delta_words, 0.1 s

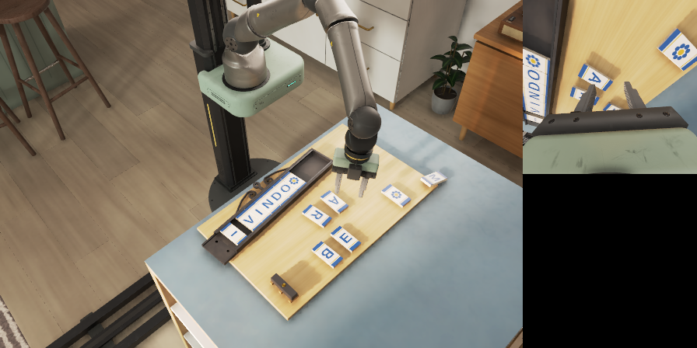R 161 1021 829, -11 99 -11, 97 9 -21, 52. Base. Camera 1091, -5 75 66, 100 7 0

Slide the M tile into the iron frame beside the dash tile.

R right 42 away 13 tipnear 2 cw 9 B500500500
